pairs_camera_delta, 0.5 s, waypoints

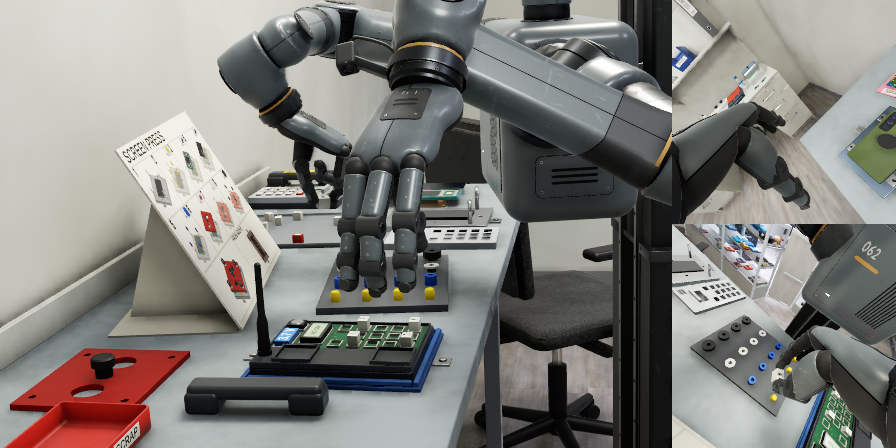R -20 -43 1493, -2 93 36, 100 0 5, 4, tips 16 33 124, 25 63 125, 6 44 70, -13 41 62. L 44 25 810, 8 98 20, 41 -22 88, 96, tips 17 13 122, 29 -106 123, 6 -107 125, -18 -107 121. Base. Camera 460, -6 -97 -23

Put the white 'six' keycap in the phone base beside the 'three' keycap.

R: position x=+48 y=+27 z=-129 rotation rx=-1.3 ry=-36.0 rz=-5.9 grip=-3 thumb thumb_x=+1 thumb_y=+4 thumb_z=-1 index index_x=+0 index_y=-4 index_z=-1 middle middle_x=+0 middle_y=+0 middle_z=+0 ring ring_x=+0 ring_y=+0 ring_z=+0 | L: position x=+0 y=+0 z=+0 rotation rx=+0.1 ry=+0.0 rz=+0.0 thumb thumb_x=+0 thumb_y=+0 thumb_z=+0 | base forward=+0 left=+0 turn_left=+0.0
